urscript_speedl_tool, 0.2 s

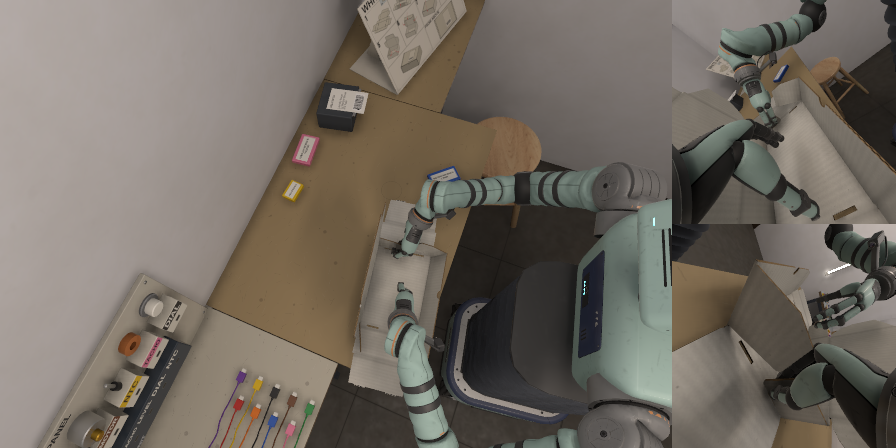R 84 1135 375, -40 91 11, -28 0 -96, 0, tips 12 34 104, 17 44 105, 3 44 104. L 85 1087 201, -3 100 0, -6 0 -100, 81, tips 13 8 104, 17 -88 105, 3 -89 106. Base. Camera 1977, -7 93 37, 100 8 0

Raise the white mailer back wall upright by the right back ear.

speedl(in_tool([0.001, 0.001, -0.002, 0.00, 0.00, 0.00]), a=5) # right
rq_move(255) # right
set_thumb([0.000, 0.000, 0.000]) # right
set_index([0.000, 0.000, 0.000]) # right
set_middle([0.000, 0.000, 0.000]) # right
speedl(in_tool([0.070, 0.249, -0.104, -0.10, -0.14, -0.04]), a=5) # left
rq_move(0) # left
set_thumb([0.000, 0.000, 0.000]) # left
set_index([0.000, 0.000, 0.000]) # left
set_middle([0.000, 0.000, 0.000]) # left
set_base([0.000, 0.000, 0.00])
